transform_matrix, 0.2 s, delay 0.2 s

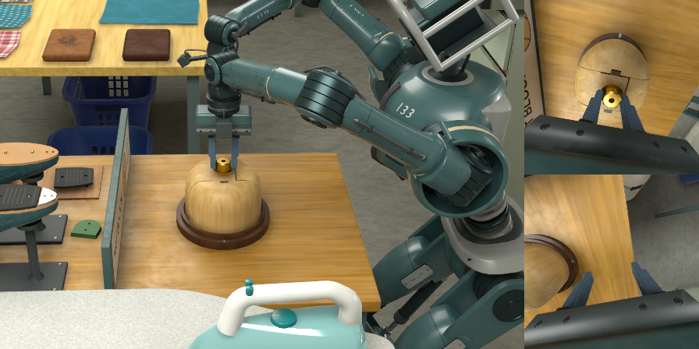R 474 -224 133, 1 0 -100, 1 -100 0, 69. L 474 3 143, 0 0 -100, -100 2 0, 32. Base. Camera 523 1572 1039, -7 -86 -51, -100 7 3
right matrix: 1.000 0.014 0.007 0.474 0.014 -1.000 0.002 -0.224 0.007 -0.002 -1.000 0.133; gripper: 0.069
left matrix: -0.022 -1.000 -0.002 0.474 -1.000 0.022 -0.001 0.003 0.001 0.002 -1.000 0.143; gripper: 0.032
base: 0.000 0.000 0.000

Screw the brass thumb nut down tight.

right matrix: 1.000 0.014 0.007 0.475 0.014 -1.000 0.002 -0.224 0.007 -0.002 -1.000 0.133
left matrix: -0.221 -0.975 -0.002 0.474 -0.975 0.221 -0.001 0.003 0.001 0.001 -1.000 0.143; gripper: 0.001
